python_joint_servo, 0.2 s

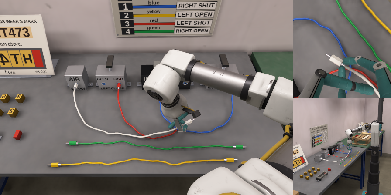R joints 63 66 -79 113 -125 94 122, 432 -378 924, 11 -37 -92, -25 89 -38, 35, tips 0 53 154, 9 3 200, -8 4 199. Torso joints 467. Base. Camera 40 -193 1594, 62 -7 -78, -13 -99 -2
arm.servo_j([1.092, 1.158, -1.372, 1.980, -2.182, 1.632, 2.130])
arm.gripper.move(0.035)
arm.move_thumb(0.000, 0.053, 0.154)
arm.move_index(0.009, 0.003, 0.200)
arm.move_middle(-0.008, 0.004, 0.199)
torso.move(0.467)
base.move(0.000, 0.000, 0.000)

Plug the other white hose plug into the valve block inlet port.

arm.servo_j([1.135, 1.085, -1.390, 1.954, -2.207, 1.605, 1.964])
arm.gripper.move(0.020)
arm.move_thumb(0.000, 0.053, 0.155)
arm.move_index(-0.004, 0.003, 0.197)
arm.move_middle(0.005, 0.002, 0.195)
